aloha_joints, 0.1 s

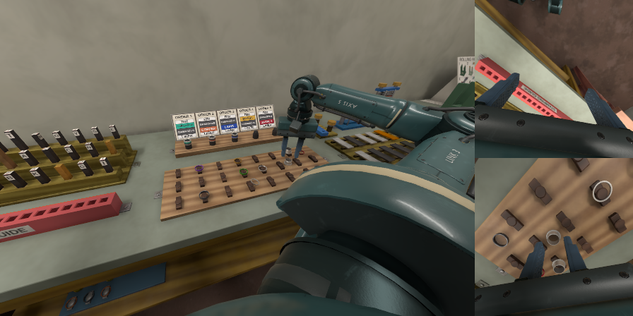R joints 75 110 -65 113 -81 98 -118, 262 -523 35, 1 0 -100, 85 53 0, 33. L joints 142 37 -116 91 130 -98 47, 427 196 207, 0 0 -100, 0 100 0, 110. Torso joints 334. Base. Head -48 35. Camera 89 -65 333, 55 -60 -57, -74 -67 0
[2.480, 0.650, -2.032, 1.595, 2.262, -1.709, 0.826, 1.00, 1.315, 1.926, -1.127, 1.974, -1.412, 1.715, -2.053, 0.30, 0.334, 0.000, 0.000, 0.000, -0.830, 0.611]

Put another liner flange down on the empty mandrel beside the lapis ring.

[2.480, 0.650, -2.032, 1.595, 2.262, -1.709, 0.826, 1.00, 1.300, 1.928, -1.118, 1.974, -1.409, 1.710, -1.897, 0.30, 0.334, 0.000, 0.000, 0.000, -0.829, 0.611]
